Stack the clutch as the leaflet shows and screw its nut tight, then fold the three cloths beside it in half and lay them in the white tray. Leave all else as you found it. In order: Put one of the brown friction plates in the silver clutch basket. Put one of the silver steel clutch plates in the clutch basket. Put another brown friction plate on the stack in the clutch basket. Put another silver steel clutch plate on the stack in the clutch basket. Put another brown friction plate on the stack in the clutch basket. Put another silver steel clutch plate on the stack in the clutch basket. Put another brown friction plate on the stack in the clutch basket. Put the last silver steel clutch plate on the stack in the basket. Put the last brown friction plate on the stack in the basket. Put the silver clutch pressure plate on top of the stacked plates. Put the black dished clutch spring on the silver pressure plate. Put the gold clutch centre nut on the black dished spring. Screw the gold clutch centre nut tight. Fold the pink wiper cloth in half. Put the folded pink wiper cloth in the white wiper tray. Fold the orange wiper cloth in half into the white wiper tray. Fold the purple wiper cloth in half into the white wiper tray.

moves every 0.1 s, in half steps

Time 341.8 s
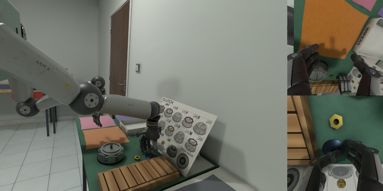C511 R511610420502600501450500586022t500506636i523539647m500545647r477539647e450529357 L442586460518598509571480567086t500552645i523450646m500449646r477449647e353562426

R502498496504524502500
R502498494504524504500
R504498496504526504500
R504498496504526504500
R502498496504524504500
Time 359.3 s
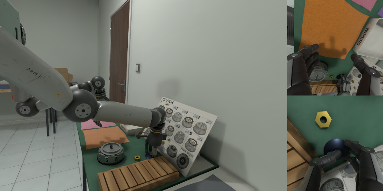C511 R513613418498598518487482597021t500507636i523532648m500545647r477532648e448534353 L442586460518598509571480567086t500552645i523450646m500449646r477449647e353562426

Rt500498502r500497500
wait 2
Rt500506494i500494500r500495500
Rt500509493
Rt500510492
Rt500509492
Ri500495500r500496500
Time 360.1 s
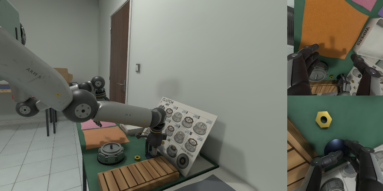C511 R513613418497598518487482597017t500511632i523533649m500545647r477532648e448534353 L442586460518598509571480567086t500552645i523450646m500449646r477449647e353562426

hold
Ri500494499
hold
hold
Ri500496500r500499500
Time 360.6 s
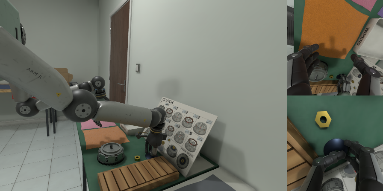C511 R513613418498598518487482597011t500517629i523531648m500545647r477531648e448534353 L442586460518598509571480567086t500552645i523450646m500449646r477449647e353562426

Ri500497500
hold
Rt500496501i500498500
Rt500496502
hold
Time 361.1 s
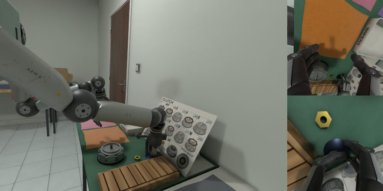C511 R513613418497598518487482597012t500516625i523532648m500545647r477532648e448534353 L442586460518598509571480567086t500552645i523450646m500449646r477449647e353562426

Rt500496501
Rt500496501r500498500
Rt500496501i500499500
Rt500496501
hold
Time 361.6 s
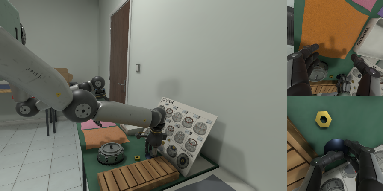C511 R513613418497598518487482597017t500511627i523532648m500545647r477532648e448534353 L442586460518598509571480567086t500552645i523450646m500449646r477449647e353562426

hold
hold
hold
hold
hold
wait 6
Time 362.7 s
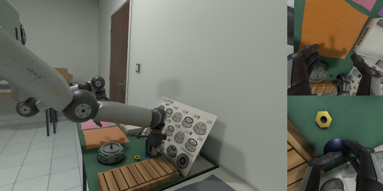C511 R513613418497598518487482597018t500509628i523532648m500545647r477532648e448534353 L442586460518598509571480567086t500552645i523450646m500449646r477449647e353562426

hold
hold
hold
hold
hold
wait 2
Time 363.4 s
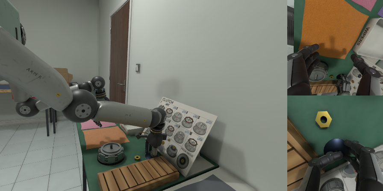C511 R513613418497598518487482597018t500509627i523532648m500545647r477532648e448534353 L442586460518598509571480567086t500552645i523450646m500449646r477449647e353562426

hold
hold
R496500496i500499500r500498500
R496490496r500499500
R496478498i500501500r500501500
R494468500498498498500t500499499m500501500
